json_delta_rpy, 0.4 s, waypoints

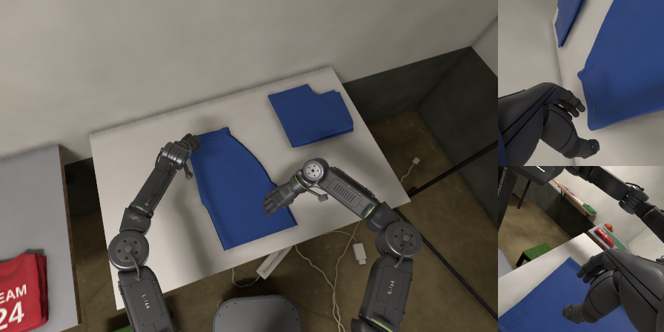R 491 -76 113, -16 18 -97, -40 89 23, 44, tips 13 11 104, 17 68 105, 3 68 105, -11 68 102, -23 70 91. L 733 227 113, 27 40 -88, -67 73 13, 45, tips 13 -11 104, 17 -68 105, 3 -68 105, -10 -68 102, -23 -70 92. Base. Camera 239 46 1080, 40 -4 -92, -7 -100 1

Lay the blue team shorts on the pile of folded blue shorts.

{"right": {"position": {"x": -0.1, "y": -1.4, "z": -0.1}, "rotation": {"roll": 0.1, "pitch": 0.0, "yaw": 0.0}, "thumb": {"thumb_x": 0.0, "thumb_y": -0.2, "thumb_z": -0.3}, "index": {"index_x": 0.1, "index_y": 0.3, "index_z": 0.1}, "ring": {"ring_x": 0.0, "ring_y": 0.1, "ring_z": 0.0}, "little": {"little_x": 0.1, "little_y": 0.1, "little_z": 0.0}}, "left": {"position": {"x": -0.4, "y": -1.6, "z": 0.8}, "thumb": {"thumb_x": 0.2, "thumb_y": 0.7, "thumb_z": 0.0}, "index": {"index_x": 0.1, "index_y": -0.2, "index_z": 0.0}, "middle": {"middle_x": -0.3, "middle_y": -0.3, "middle_z": -0.4}, "ring": {"ring_x": 0.0, "ring_y": -0.2, "ring_z": 0.0}, "little": {"little_x": 0.1, "little_y": -0.2, "little_z": 0.0}}, "base": {"forward": -17.3, "left": -37.8, "turn_left": 7.4}}
